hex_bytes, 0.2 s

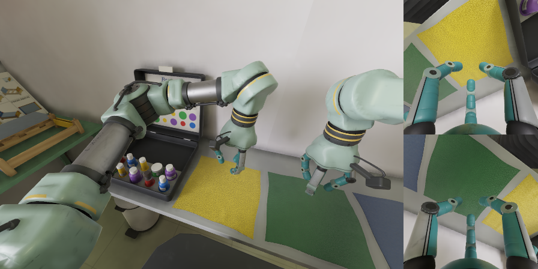R 297 344 249, 8 100 -3, -94 9 34, 37, tips 0 -26 147, 23 13 147, -23 14 146. L 86 345 327, -8 100 3, -93 -9 34, 37, tips 0 27 147, 23 -13 147, -23 -12 146. Base. Head 20 36. Camera 476, 0 59 81, 100 0 0

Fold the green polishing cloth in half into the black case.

8017F8802800800800BBC8008008008008008008008008008017F87FE800800800BD380080080080080080080080080080C54D7FC800800
